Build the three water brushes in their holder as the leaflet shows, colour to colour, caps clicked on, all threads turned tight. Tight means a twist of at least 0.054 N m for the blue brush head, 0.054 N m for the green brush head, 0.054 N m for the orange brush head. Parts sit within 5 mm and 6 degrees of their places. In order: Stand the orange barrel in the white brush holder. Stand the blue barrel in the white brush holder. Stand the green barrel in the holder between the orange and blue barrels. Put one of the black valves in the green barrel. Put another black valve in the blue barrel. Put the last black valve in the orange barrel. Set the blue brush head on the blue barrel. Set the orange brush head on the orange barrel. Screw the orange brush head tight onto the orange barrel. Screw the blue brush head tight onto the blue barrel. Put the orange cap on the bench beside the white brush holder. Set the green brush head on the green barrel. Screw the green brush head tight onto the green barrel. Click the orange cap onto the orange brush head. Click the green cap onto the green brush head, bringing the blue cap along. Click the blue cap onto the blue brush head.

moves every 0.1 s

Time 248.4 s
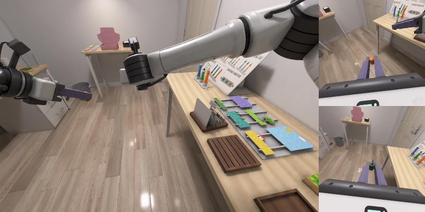C538 R485555373489550586599500512018e564498303 L434559345530564571592500461016e375512235 E488538

L501500500 B500500526
B500500520
B500500515
R501500500500501500500 L501500501 B500500509
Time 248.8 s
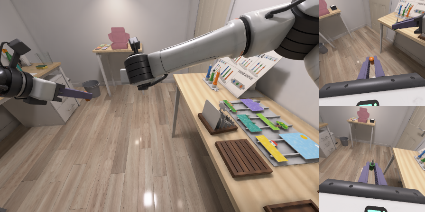C538 R485555373489550586599500512018e564498303 L434559346530564571592500461016e375512234 E488538

B500500504
hold
hold
B501500500
B505500500
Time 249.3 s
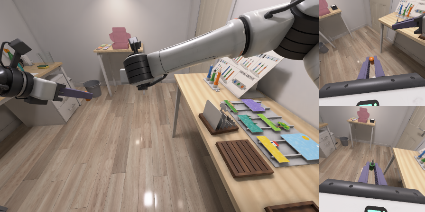C538 R486555373490550586599500512018e563498303 L435559346530564571592500461016e375512234 E488538

B512500500
B520500499
B527500499
B533500498
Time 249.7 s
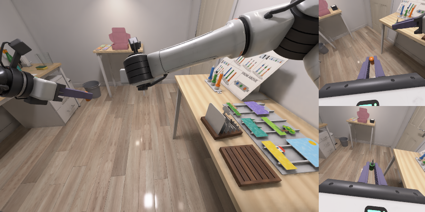C538 R486555373490550586599500512018e563498303 L435559346530564571592500461016e375512234 E488538

B539500498
B546500498
B551500498
B556500497
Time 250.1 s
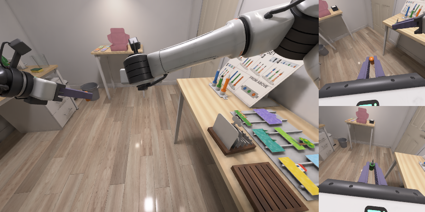C538 R486555373490550586599500512018e563498303 L435559346530564571592500461016e375512234 E488538

B560500497
B563500497
B566500497
B569499497
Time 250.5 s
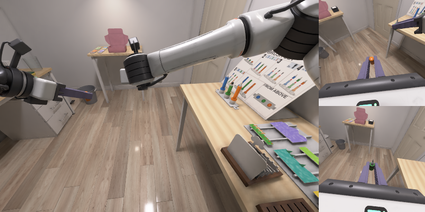C538 R486555373490550586599500512018e563498303 L435559346530564571592500461016e375512234 E488538

B571499497
B571500496
B571500496
B571500497
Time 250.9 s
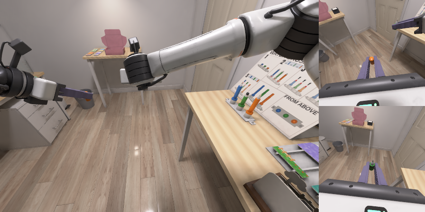C538 R486555373490550586599500512018e563498303 L435559346530564571592500461016e375512234 E488538

B570500497
B568500497
B565500497
B561500497
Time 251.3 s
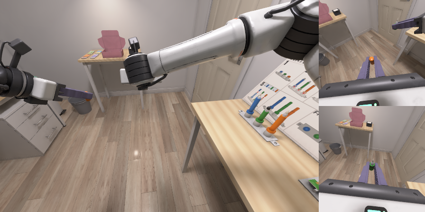C538 R486555373490550586599500512018e563498303 L435559346530564571592500461016e375512233 E488538

B557500497
B553499497
B548499498
B542500498
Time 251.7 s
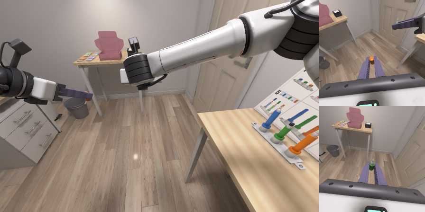C538 R486555373490550586599500512018e563498303 L435559346530564571592500461016e375512233 E488538

B536500498
B529500499
B522500499
B516500499
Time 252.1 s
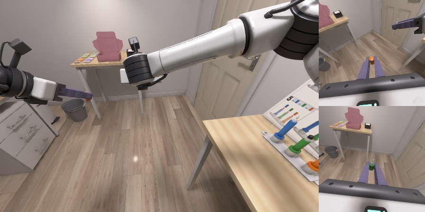C538 R486555373490550586599500512018e563498303 L435559346530564571592500461016e375512233 E488538

B509500499
B503500498
B501500493
B502500485
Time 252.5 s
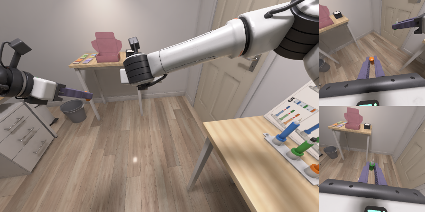C538 R486555373490550586599500512018e563498303 L435559346530564571592500461016e375512234 E488538

B504500476
R501501501 L501500501 B506500467
B508500459
R501500500 L501500501 B509500452
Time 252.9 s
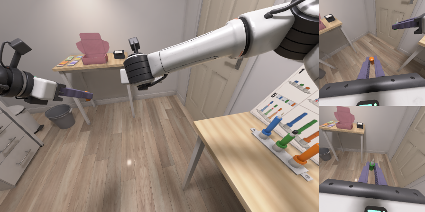C538 R486555373490550586599500512018e563498303 L435558346530564571592500461016e375512234 E488538

R501500501 B510500446
B511499439
R501500500 L501500500 B512499433
B513499429
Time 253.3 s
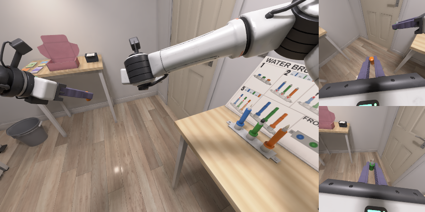C538 R486555373490550586599500512018e566498302 L435559346530564571592500461016e376512238 E488538

R501500500 B514499425
B514499422
R501500500500501500500 B514499420
B514499419
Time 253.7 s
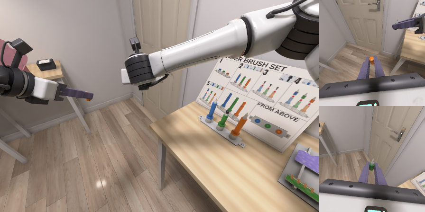C538 R486555373490550586599500511018e564498303 L435559346530564571592500461016e376512234 E488538

B514499418
B515499419
B515499421
B514499424
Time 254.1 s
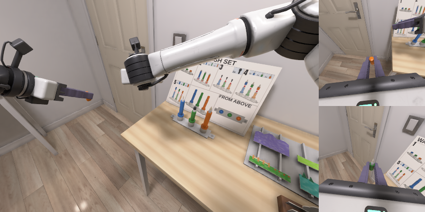C538 R486555373490550586599500511018e566498302 L435559346530564571592500461016e376512239 E488538

B513499427
B512499431
B511499436
R499500500 B510499442
